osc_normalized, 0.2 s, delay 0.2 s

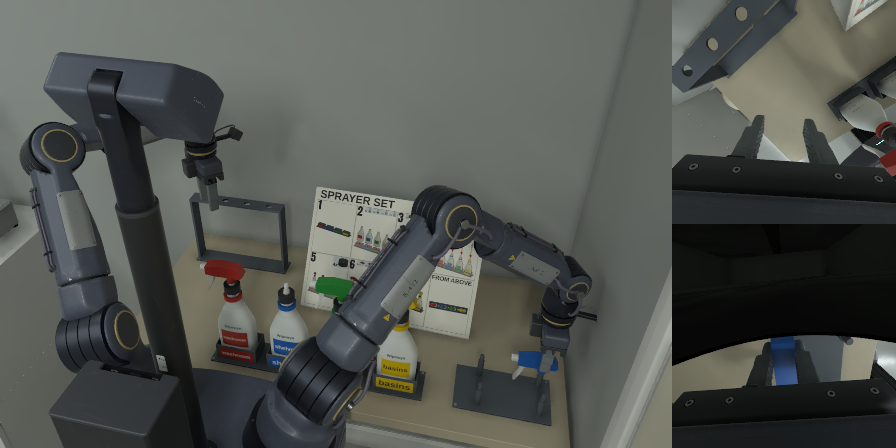R 381 -600 931, 0 0 -100, -100 0 0, 23. L 507 185 1137, 0 0 -100, -69 -72 0, 46. Base. Camera -577 -392 1891, 80 20 -57, 24 -97 -1

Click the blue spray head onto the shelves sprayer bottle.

[-0.005, 0.017, 0.114, 0.000, 0.000, 0.000, 1.00, 0.000, 0.000, 0.000, 0.000, 0.000, 0.000, 0.17, 0.000, 0.000, 0.000]
